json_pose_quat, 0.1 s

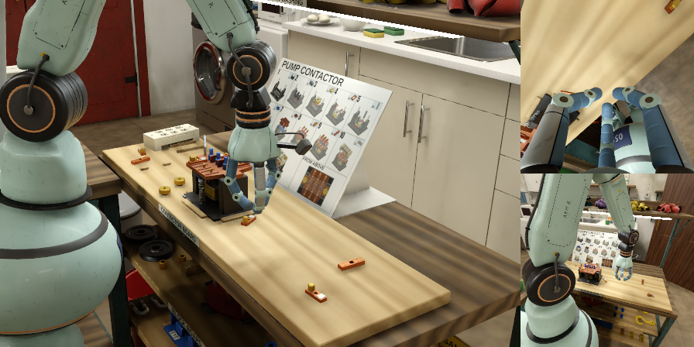R 282 -194 123, 2 0 -100, -98 -20 -2, 19, tips 0 -17 147, 15 9 146, -15 9 147. Base. Camera -238 -1069 589, 48 79 -37, 86 -52 0
{"arm": {"position": [0.282, -0.194, 0.123], "rotation": [0.006, -0.773, 0.634, -0.009], "gripper": 0.019, "thumb": [0.000, -0.017, 0.147], "index": [0.015, 0.009, 0.146], "middle": [-0.015, 0.009, 0.147]}, "base": [0.000, 0.000, 0.000]}

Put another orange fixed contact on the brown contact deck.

{"arm": {"position": [0.282, -0.250, 0.108], "rotation": [0.000, -0.705, 0.709, -0.012]}}
